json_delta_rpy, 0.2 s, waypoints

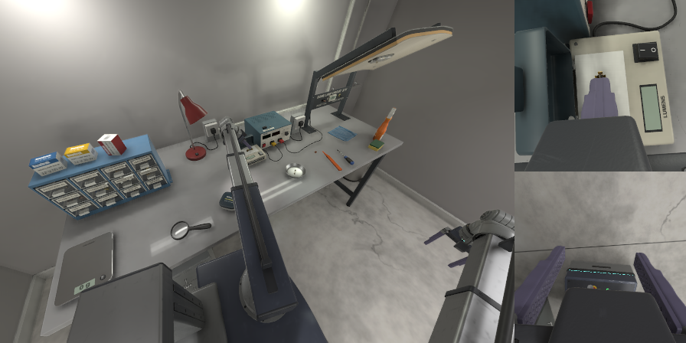R 747 53 890, 0 0 -100, 0 -100 0, 80. L 258 919 928, 54 9 -84, 16 -99 0, 0. Camera -11 78 1592, 25 66 -71, 93 -36 0

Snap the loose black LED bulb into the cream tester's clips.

{"right": {"position": {"x": 0.1, "y": 0.0, "z": 0.1}, "rotation": {"roll": 0.1, "pitch": 0.0, "yaw": 0.0}}, "left": {"position": {"x": 0.9, "y": -0.4, "z": -3.7}, "rotation": {"roll": 0.0, "pitch": 1.6, "yaw": 0.0}}}
